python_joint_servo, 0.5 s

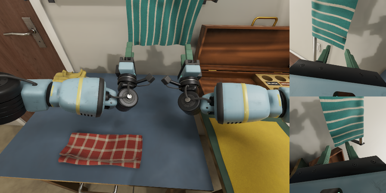R joints 120 30 -112 100 -36 -83 28, 684 -132 1016, 91 1 41, -41 0 91, 47. L joints 118 23 -108 96 -34 -85 24, 686 85 1019, 91 1 42, 42 0 -91, 47. Torso joints 339. Base. Head 3 46. Camera 217 4 1241, 70 4 -72, 5 -100 0
right.servo_j([2.094, 0.521, -1.959, 1.748, -0.622, -1.456, 0.488])
right.gripper.move(0.047)
left.servo_j([2.051, 0.395, -1.893, 1.669, -0.598, -1.491, 0.416])
left.gripper.move(0.047)
torso.move(0.339)
base.move(0.000, 0.000, 0.000)
head.move(0.051, 0.797)

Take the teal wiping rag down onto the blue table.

right.servo_j([2.097, 0.519, -1.944, 1.717, -0.606, -1.421, 0.498])
left.servo_j([2.047, 0.380, -1.884, 1.623, -0.595, -1.461, 0.427])
